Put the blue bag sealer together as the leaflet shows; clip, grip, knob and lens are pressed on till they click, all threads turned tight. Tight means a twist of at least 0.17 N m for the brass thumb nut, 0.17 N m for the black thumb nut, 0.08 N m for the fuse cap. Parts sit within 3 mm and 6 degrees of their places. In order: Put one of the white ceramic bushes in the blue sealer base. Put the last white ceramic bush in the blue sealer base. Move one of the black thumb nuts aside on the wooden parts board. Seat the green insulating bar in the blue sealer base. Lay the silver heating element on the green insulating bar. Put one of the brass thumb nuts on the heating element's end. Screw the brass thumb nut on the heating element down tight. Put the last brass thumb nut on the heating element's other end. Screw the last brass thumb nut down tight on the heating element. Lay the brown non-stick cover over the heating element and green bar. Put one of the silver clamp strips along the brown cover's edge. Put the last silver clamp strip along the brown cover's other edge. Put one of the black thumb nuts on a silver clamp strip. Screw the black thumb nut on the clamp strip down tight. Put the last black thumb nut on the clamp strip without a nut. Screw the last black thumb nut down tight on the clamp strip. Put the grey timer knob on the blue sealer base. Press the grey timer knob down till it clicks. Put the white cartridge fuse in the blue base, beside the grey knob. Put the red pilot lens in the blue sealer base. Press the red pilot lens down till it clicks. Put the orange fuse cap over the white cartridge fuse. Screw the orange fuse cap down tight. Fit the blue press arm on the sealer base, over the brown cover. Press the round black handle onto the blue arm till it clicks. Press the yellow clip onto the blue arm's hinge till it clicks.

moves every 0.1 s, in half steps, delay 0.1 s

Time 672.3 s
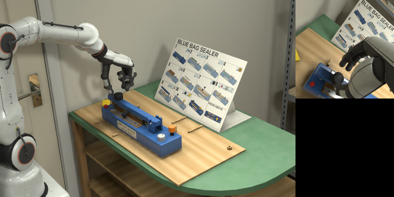C526 R459699678501600500578499562048t521532676i534601678m509601678r486558593l469557583e386606568

Rl501499501
hold
R500498497t500499500i500501500m500502500l501499501
R500496497
R499504499
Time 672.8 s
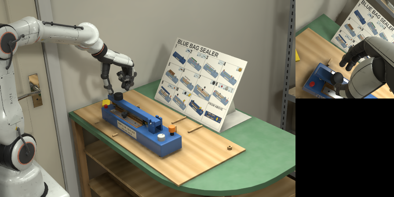C526 R459699678500600500578500562049t521531676i534602678m509602678r486557594l470555584e386606568

R496524496
R496536496
R499530496
R500516497
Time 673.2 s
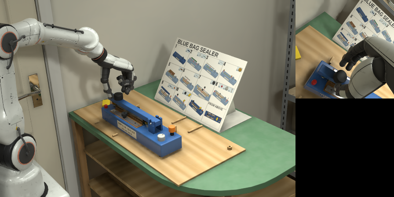C526 R459704677500600500578500562050t521531676i534602678m509603678r486557594l470555584e386606569

R500504497500500500500
hold
R499498499
hold
Rt500505500i500494500m500495500
hold
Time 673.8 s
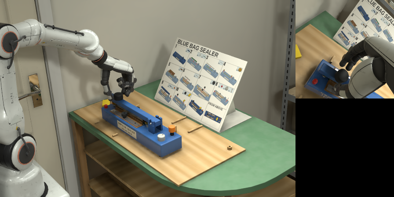C526 R459706677500600500578500562050t521531676i534602678m509602678r486557594l470555584e387606569

Ri500494500m500495500
Rt500504500i499494500m500495500
Ri500494500m500495500
Rt500504500i500494500m500495500
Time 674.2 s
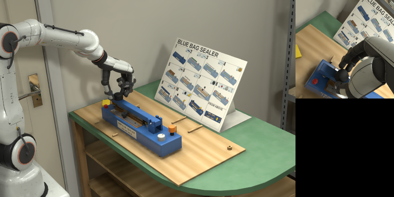C526 R459706677500600500578500562038t522536676i534595678m509596678r486557594l470555584e387606569

Rt500504500i500497500m500495500
Rt500499500i500499499m500495500
Rt500502499i499496499m500499499
Rt500508498i499494498m500498498r500501497l500501498
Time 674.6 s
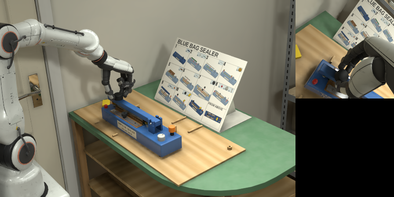C526 R459705678500600500578500562032t522538677i534591679m509591678r486557594l470555584e387606569

Rt501512497i499493498m500497498r500500496l501500496
Rr500500496l501501496
Ri499494499m500496499r500500496l501501496
Ri499493499r500500496l501501496
